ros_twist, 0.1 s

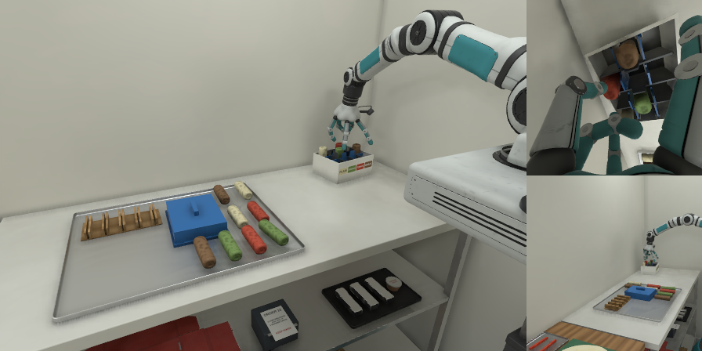R 810 -140 1002, 18 1 -98, -36 93 -6, 103, tips 0 -30 147, 111 -36 130, 69 95 129, -18 25 146, 20 6 93. Base. Camera -224 679 1375, 84 -38 -39, -41 -91 0

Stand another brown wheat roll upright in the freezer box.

twist: {linear: {x: -0.096, y: 0.171, z: 0.032}, angular: {x: 0.01, y: 0.07, z: -0.82}}
gripper: {position: 0.103}
thumb: {thumb_x: 0.000, thumb_y: 0.000, thumb_z: 0.000}
index: {index_x: 0.000, index_y: 0.000, index_z: 0.000}
middle: {middle_x: 0.000, middle_y: 0.000, middle_z: 0.000}
ring: {ring_x: 0.000, ring_y: 0.000, ring_z: 0.000}
little: {little_x: 0.000, little_y: 0.000, little_z: 0.000}
cmd_vel: {linear: {x: 0.000, y: 0.000}, angular: {z: 0.00}}
